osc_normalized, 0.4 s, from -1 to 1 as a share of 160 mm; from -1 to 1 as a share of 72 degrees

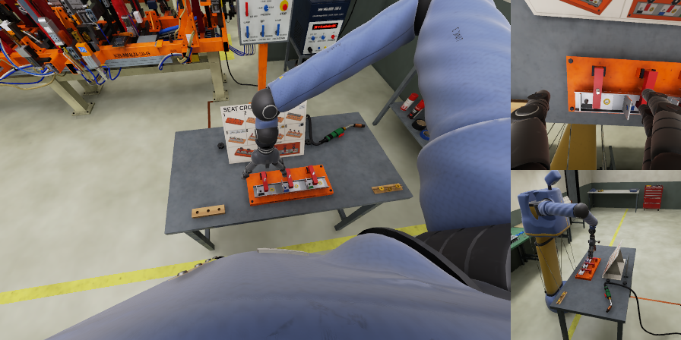R 535 -111 131, -1 -1 -100, 0 -100 1, 152, tips 0 -92 177, 15 90 178, -15 90 178. Base. Head -8 58. Camera 125 -15 842, 52 -7 -85, -14 -99 0

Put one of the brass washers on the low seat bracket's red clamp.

[-0.016, -0.111, 0.209, -0.003, -0.002, -0.042, -0.76, 0.000, 0.090, -0.001, 0.000, -0.105, 0.001, 0.000, -0.096, 0.001, 0.000, 0.000, 0.000, 0.000, 0.000]
